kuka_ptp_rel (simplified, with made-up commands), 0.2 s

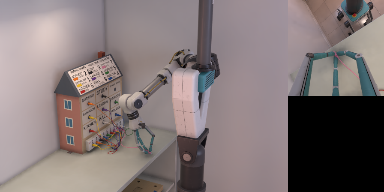R joints 76 60 -112 117 78 -79 36, 357 -329 26, -31 -14 -94, 86 39 -34, 8, tips 0 -12 198, 9 4 199, -9 4 199. Torso joints 523. Base. Camera -472 1439 1011, 41 -85 -33, -90 -43 -1

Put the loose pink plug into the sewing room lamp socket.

PTP_REL {A1 0.50, A2 0.52, A3 0.41, A4 0.75, A5 0.43, A6 -0.76, A7 0.03}
GRIP(0.0)
SET_middle({middle_x 0.9, middle_y 0.4, middle_z 0.0})
